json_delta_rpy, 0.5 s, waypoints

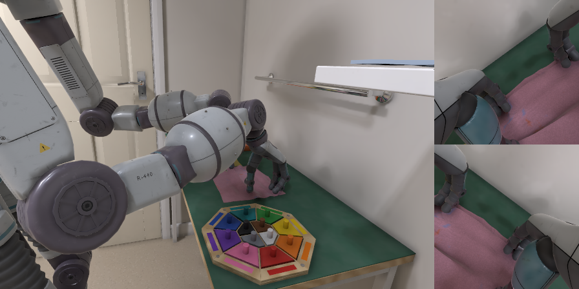R 647 -17 765, -13 -1 -99, 99 7 -13, 63, tips 21 15 153, 30 99 154, 6 98 154. L 649 163 764, -12 0 -99, -99 7 12, 54, tips 22 -20 153, 30 -93 154, 6 -95 154. Base. Camera 302 -632 1128, 28 91 -31, 96 -29 3

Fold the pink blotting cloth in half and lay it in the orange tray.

{"right": {"position": {"x": 23.8, "y": -0.2, "z": -3.5}, "rotation": {"roll": 0.0, "pitch": 0.3, "yaw": 0.0}, "grip": 0.58, "thumb": {"thumb_x": 0.1, "thumb_y": -0.1, "thumb_z": 0.0}, "index": {"index_x": 0.0, "index_y": 5.0, "index_z": 0.5}, "middle": {"middle_x": 0.4, "middle_y": 7.2, "middle_z": 1.0}}, "left": {"position": {"x": 23.1, "y": 0.2, "z": -4.0}, "rotation": {"roll": 0.2, "pitch": 0.4, "yaw": 0.0}, "grip": 0.50, "thumb": {"thumb_x": -0.1, "thumb_y": -0.2, "thumb_z": 0.0}, "index": {"index_x": -0.7, "index_y": -8.2, "index_z": 0.6}, "middle": {"middle_x": -1.0, "middle_y": -3.0, "middle_z": 1.0}}, "base": {"forward": 0.1, "left": 0.0, "turn_left": 0.0}}
